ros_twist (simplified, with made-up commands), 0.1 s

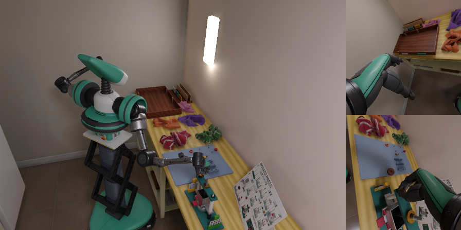R 5 -675 1044, 0 0 -100, 100 7 0, 6, tips 15 38 125, 21 55 126, 4 63 125, -13 56 122, -28 53 109. L 394 314 1250, 0 0 -100, -100 0 0, 96, tips 15 12 123, 21 -106 124, 4 -106 125, -13 -107 122, -28 -104 102. Base. Camera -960 -1010 2044, 75 41 -52, 50 -87 4

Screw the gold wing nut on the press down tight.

right_twist: {linear: {x: 0.011, y: -0.005, z: 0.001}, angular: {x: 0.01, y: 0.00, z: -0.68}}
right_gripper: {position: 0.000}
right_thumb: {thumb_x: 0.011, thumb_y: 0.074, thumb_z: -0.029}
right_index: {index_x: 0.001, index_y: -0.039, index_z: -0.018}
right_middle: {middle_x: 0.000, middle_y: -0.019, middle_z: -0.010}
right_ring: {ring_x: 0.000, ring_y: 0.000, ring_z: 0.000}
right_little: {little_x: 0.000, little_y: 0.000, little_z: 0.000}
left_twist: {linear: {x: 0.000, y: 0.000, z: 0.000}, angular: {x: 0.00, y: 0.00, z: 0.00}}
left_gripper: {position: 0.096}
left_thumb: {thumb_x: 0.000, thumb_y: 0.000, thumb_z: 0.000}
left_index: {index_x: 0.000, index_y: 0.000, index_z: 0.000}
left_middle: {middle_x: 0.000, middle_y: 0.000, middle_z: 0.000}
left_ring: {ring_x: 0.000, ring_y: 0.000, ring_z: 0.000}
left_little: {little_x: 0.000, little_y: 0.000, little_z: 0.000}
cmd_vel: {linear: {x: 0.000, y: 0.000}, angular: {z: 0.00}}
